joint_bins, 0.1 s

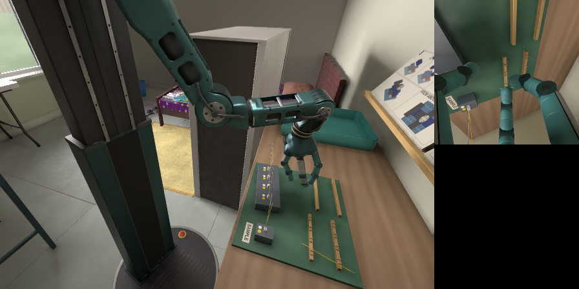R joints -39 23 74 13 -104 60, 450 263 138, 41 -12 -90, 86 -29 43, 37, tips 0 -54 153, 12 7 153, -11 6 153. Torso joints 843. Base. Camera 485 -271 572, -47 68 -55, 82 58 2

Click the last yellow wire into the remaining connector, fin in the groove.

133 129 122 117 129 93 63 128 128 128 128 128 128 128 128 128 128 128 128 128
